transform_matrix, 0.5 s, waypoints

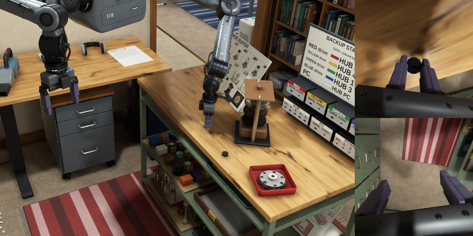R 300 -463 394, 0 0 -100, 0 100 0, 94. L 391 225 40, 0 -1 -100, 61 -80 1, 26. Base. Camera 1340 -1090 1099, -55 64 -54, 74 67 3
right matrix: -1.000 -0.001 -0.001 0.300 -0.001 1.000 0.001 -0.463 0.000 0.001 -1.000 0.394; gripper: 0.094
left matrix: 0.795 0.606 0.003 0.391 0.606 -0.795 -0.007 0.225 -0.002 0.007 -1.000 0.040; gripper: 0.026
base: 0.000 0.000 0.000

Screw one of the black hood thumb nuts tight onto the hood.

right matrix: -1.000 -0.001 -0.001 0.300 -0.001 1.000 0.000 -0.463 0.001 0.000 -1.000 0.394
left matrix: 0.046 0.999 -0.003 0.404 0.999 -0.046 -0.001 0.243 -0.001 -0.003 -1.000 0.158; gripper: 0.000
